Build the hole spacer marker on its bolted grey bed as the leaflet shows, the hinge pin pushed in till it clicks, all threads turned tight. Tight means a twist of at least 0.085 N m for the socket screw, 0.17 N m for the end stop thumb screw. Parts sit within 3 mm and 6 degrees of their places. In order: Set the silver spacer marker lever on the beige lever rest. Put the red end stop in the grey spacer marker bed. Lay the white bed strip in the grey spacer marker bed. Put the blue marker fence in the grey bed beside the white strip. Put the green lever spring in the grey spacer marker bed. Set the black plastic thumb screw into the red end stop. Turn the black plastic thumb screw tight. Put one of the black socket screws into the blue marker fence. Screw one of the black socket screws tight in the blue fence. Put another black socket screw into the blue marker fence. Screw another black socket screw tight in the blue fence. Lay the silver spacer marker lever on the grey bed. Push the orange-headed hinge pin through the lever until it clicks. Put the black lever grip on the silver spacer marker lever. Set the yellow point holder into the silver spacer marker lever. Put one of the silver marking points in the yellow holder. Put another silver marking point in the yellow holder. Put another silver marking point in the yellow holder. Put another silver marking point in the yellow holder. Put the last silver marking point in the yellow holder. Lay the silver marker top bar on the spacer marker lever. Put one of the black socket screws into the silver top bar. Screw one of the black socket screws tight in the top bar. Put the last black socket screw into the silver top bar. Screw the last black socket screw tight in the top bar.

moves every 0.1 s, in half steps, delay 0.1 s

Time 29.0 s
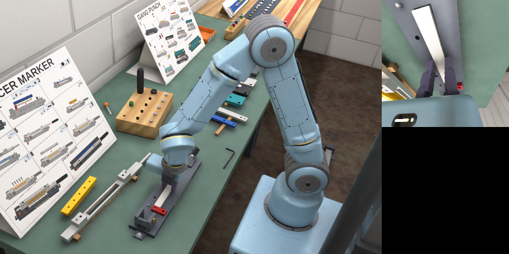C538 R504715440499600504591503458018e551597447

R498502500496500499500
R500504498
R500504500
hold
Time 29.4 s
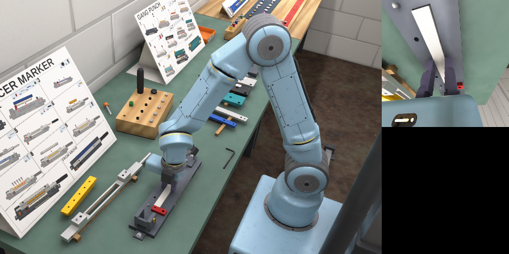C538 R504715441500600501591501458018e550598450

hold
R500502500500500500511
hold
R500500500
hold
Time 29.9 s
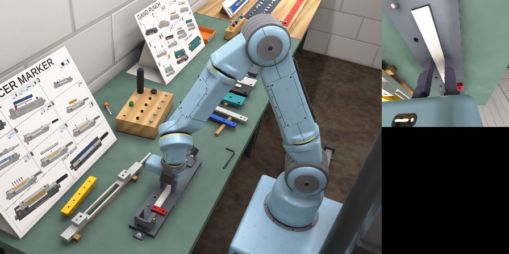C538 R504716441500600501591501458028e550598450

hold
R502498499
R502494499
R502490499
R503486505500502500500
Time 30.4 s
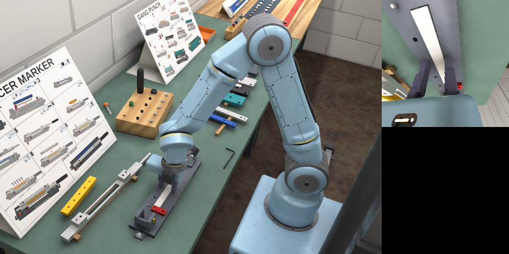C538 R504715440500600501591501458029e551597450

R513472522500514500500
R524458543500528500500
R536458567500542500500
R544464584500552500500
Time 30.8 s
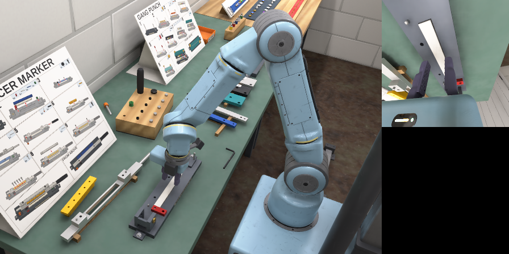C538 R507709445500600501586501449029e558594451

R549474589500554500500
R551484592500554500500
R551492592500554500500
R554496596500554500500
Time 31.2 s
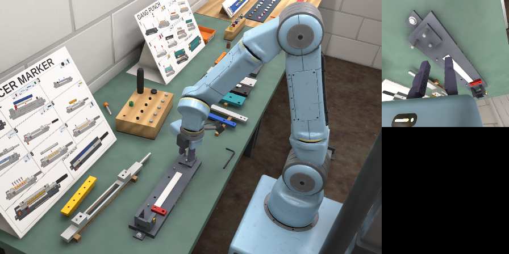C538 R518703467500600501555501416029e571590454

R552498594500554500500
R550500594500554500500
R550502594500554500500
R551504592500552500500
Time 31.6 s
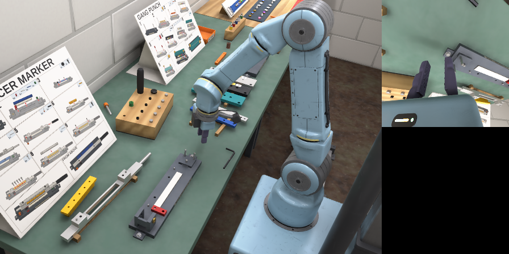C538 R528702486499600500521500402029e574590458

R550506594500554500500
R550506594500554498500
R550506594500552498500
R546504584500548500500
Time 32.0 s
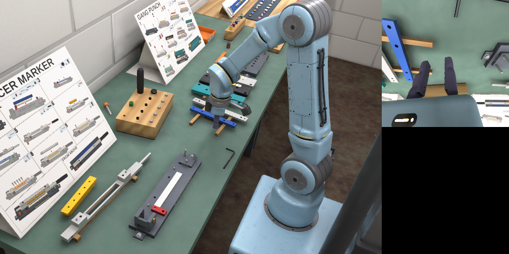C538 R539703507500600500480500402029e574591465

R538502568500540500500
R528502553502530500500
R514500526502514500500
R504500507
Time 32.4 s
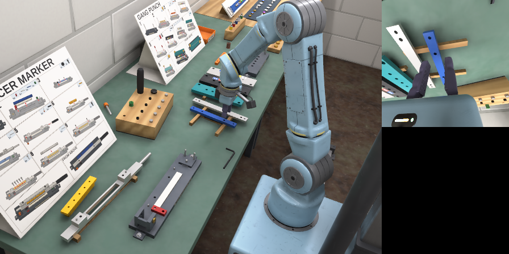C538 R547704522499600500451500413029e574593472

hold
hold
hold
hold
R498500500
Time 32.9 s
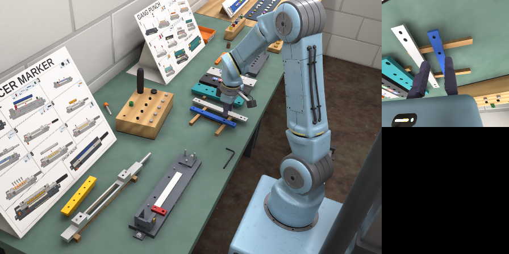C538 R548704523499600501450500413029e574593473

hold
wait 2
R485506509
R470512519
R458518528
